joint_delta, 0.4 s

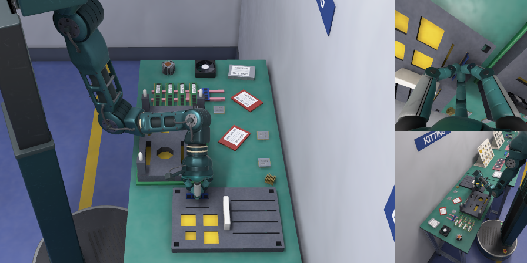R joints 42 6 106 -39 -94 -118, 295 -292 47, -1 -3 -100, 39 92 -3, 0, tips 0 -10 152, 6 3 151, -6 3 152. Torso joints 731. Base. Camera -128 -1233 1351, 29 64 -71, 92 -40 1

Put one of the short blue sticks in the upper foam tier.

R502499493501507503500t500510495i490494493m512493492 B500500500
